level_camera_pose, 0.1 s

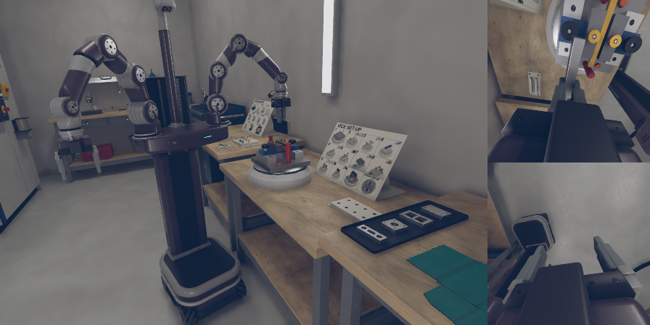R -581 282 888, 0 100 0, -83 0 -56, 94. L 191 242 1487, -1 100 0, -93 -1 -38, 15. Base. Camera 537, -2 30 95, 100 6 0
R355570472500600500417500444094 L548560622499600500407499462015 B500500500

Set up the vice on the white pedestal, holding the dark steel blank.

L544559609499600500407499462000
